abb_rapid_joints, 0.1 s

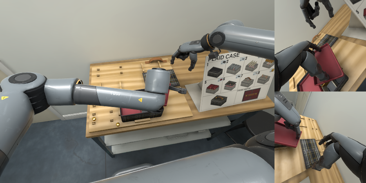R joints 28 98 -37 118 103 -39 -15, 529 -329 212, 1 2 -100, 76 66 2, 49, tips 17 2 123, 28 90 125, 6 44 75, -13 40 67. L joints 73 17 -87 106 32 -77 90, 446 -188 147, -1 0 -100, -93 37 1, 60, tips 16 5 123, 28 -99 125, 6 -44 75, -13 -40 67. Torso joints 706. Base. Head -13 55. Camera 121 -16 650, 56 -13 -82, -22 -98 0
T_ROB_R: MoveAbsJ [27.8,98.2,-37.3,118.1,103.1,-39.3,-15.3], vmax, fine, tool0;
T_ROB_R: g_MoveTo 48.6;
T_ROB_R: Set_thumb [17.0,1.9,123.4];
T_ROB_R: Set_index [27.5,90.3,125.4];
T_ROB_R: Set_middle [5.6,43.6,75.1];
T_ROB_R: Set_ring [-13.1,40.4,66.8];
T_ROB_L: MoveAbsJ [72.6,17.3,-87.4,105.6,32.4,-77.5,89.9], vmax, fine, tool0;
T_ROB_L: g_MoveTo 60.1;
T_ROB_L: Set_thumb [16.0,5.1,123.1];
T_ROB_L: Set_index [28.4,-99.2,124.5];
T_ROB_L: Set_middle [5.6,-43.8,74.6];
T_ROB_L: Set_ring [-13.1,-40.2,67.3];
Set_torso [705.7];
Set_base [0.0,0.0,0.0];
Set_head [-12.7,55.0];

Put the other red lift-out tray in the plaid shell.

T_ROB_R: MoveAbsJ [27.8,98.2,-37.3,118.1,103.1,-39.2,-15.3], vmax, fine, tool0;
T_ROB_R: g_MoveTo 48.2;
T_ROB_R: Set_thumb [17.0,2.0,123.4];
T_ROB_R: Set_middle [5.6,43.7,75.2];
T_ROB_R: Set_ring [-13.2,40.4,67.2];
T_ROB_L: MoveAbsJ [71.1,16.5,-87.1,106.5,31.4,-84.9,97.0], vmax, fine, tool0;
T_ROB_L: g_MoveTo 75.8;
T_ROB_L: Set_thumb [14.7,14.9,120.3];
T_ROB_L: Set_index [29.0,-110.2,121.0];
T_ROB_L: Set_middle [5.6,-43.8,74.5];
T_ROB_L: Set_ring [-13.1,-40.2,67.4];
Set_base [0.1,0.0,0.0];
